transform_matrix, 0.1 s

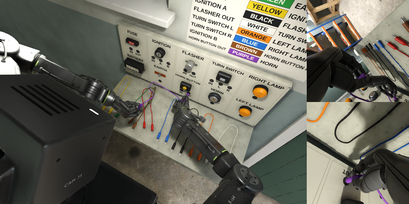R 617 -28 76, 98 18 -1, -7 31 -95, 0, tips 10 33 103, 21 46 106, 4 45 105, -9 36 47, -18 35 43. L 420 112 162, 77 -51 -40, 63 72 29, 7, tips 13 -28 105, 20 -48 105, 5 -46 105, -9 -36 47, -18 -35 43. Base. Camera 80 -153 868, 47 27 -84, 49 -87 -1
right matrix: 0.171 -0.073 0.983 0.617 -0.933 0.310 0.185 -0.028 -0.318 -0.948 -0.015 0.076; gripper: 0.000; thumb: 0.010 0.033 0.103; index: 0.021 0.046 0.106; middle: 0.004 0.045 0.105; ring: -0.009 0.036 0.047; little: -0.018 0.035 0.043
left matrix: -0.135 0.629 0.766 0.420 0.473 0.720 -0.508 0.112 -0.871 0.294 -0.395 0.162; gripper: 0.007; thumb: 0.013 -0.028 0.105; index: 0.020 -0.048 0.105; middle: 0.005 -0.046 0.105; ring: -0.009 -0.036 0.047; little: -0.018 -0.035 0.043
base: 0.000 0.000 0.000

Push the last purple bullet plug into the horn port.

right matrix: 0.171 -0.068 0.983 0.629 -0.933 0.309 0.183 -0.029 -0.316 -0.949 -0.010 0.077; thumb: 0.015 0.050 0.096; index: 0.017 0.034 0.101; middle: 0.004 0.037 0.101
left matrix: -0.137 0.629 0.765 0.421 0.473 0.720 -0.508 0.112 -0.870 0.292 -0.396 0.161; gripper: 0.000; thumb: 0.013 -0.041 0.101; index: 0.018 -0.041 0.102; middle: 0.005 -0.039 0.102; ring: -0.009 -0.035 0.047
